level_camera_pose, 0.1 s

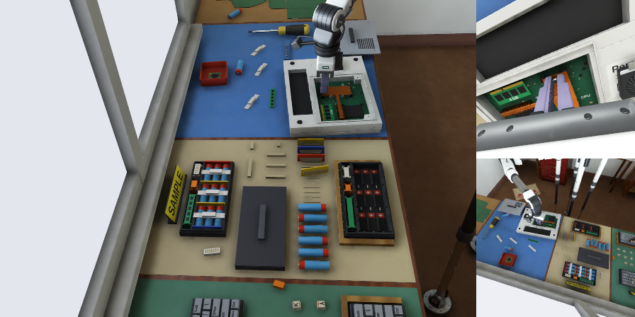R 184 876 1187, 0 100 0, 16 0 99, 8. Base. Camera 1679, -5 69 72, 100 8 0
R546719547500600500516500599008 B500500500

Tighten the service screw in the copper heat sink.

R546719547500600501567500574000
